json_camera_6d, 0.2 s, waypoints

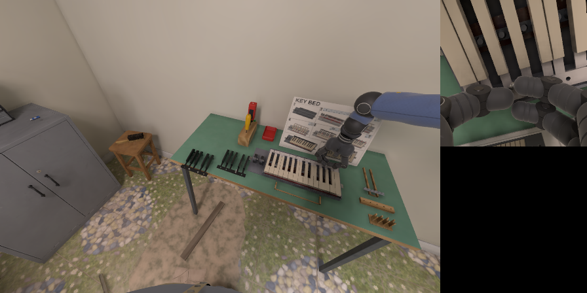R 557 93 854, 2 69 72, -72 -49 49, 0, tips 0 -11 158, 15 10 160, -15 8 160. Base. Camera 705, -1 -73 -69
{"arm": {"position": [0.557, 0.093, 0.854], "rotation": [-0.695, 0.531, -0.485, -0.718, -0.490, 0.494], "gripper": 0.000, "thumb": [0.000, -0.011, 0.158], "index": [0.015, 0.010, 0.160], "middle": [-0.015, 0.008, 0.160]}, "base": [0.000, 0.000, 0.000]}

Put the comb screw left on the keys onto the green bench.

{"arm": {"position": [0.528, 0.072, 0.864], "rotation": [-0.695, 0.530, -0.485, -0.718, -0.488, 0.496], "gripper": 0.000, "thumb": [0.000, -0.009, 0.157], "index": [0.015, 0.009, 0.159], "middle": [-0.015, 0.009, 0.159]}, "base": [0.000, 0.000, -0.001]}
